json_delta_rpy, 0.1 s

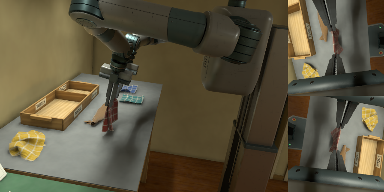R 501 -136 166, 18 21 -96, 98 0 18, 4. L 503 -16 165, 18 -8 -98, -98 1 -18, 6. Base. Camera 253 1049 604, 9 -94 -34, -99 -13 10

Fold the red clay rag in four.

{"right": {"position": {"x": 0.6, "y": -17.2, "z": -0.4}, "rotation": {"roll": 0.0, "pitch": -1.9, "yaw": 0.0}, "grip": 0.00}, "left": {"position": {"x": 1.0, "y": -16.8, "z": -0.5}, "rotation": {"roll": -0.1, "pitch": -1.7, "yaw": 0.0}, "grip": 0.05}}
